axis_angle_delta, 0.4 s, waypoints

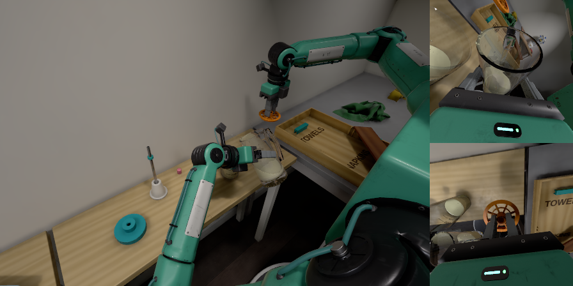R 527 -221 220, 0 0 -100, 0 -100 0, 21. L 421 -45 167, -21 -90 -38, -75 -10 65, 90. Base. Camera 144 412 641, 57 -52 -64, -66 -75 2

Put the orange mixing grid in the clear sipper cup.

right position: 0.5 5.6 0.3; rotation: 0.52 0.82 0.22 0.3; gripper: 1.7
left position: -1.6 1.9 -0.7; rotation: 0.08 -1.00 0.01 13.7; gripper: 7.7
base: 0.0 0.0 0.0
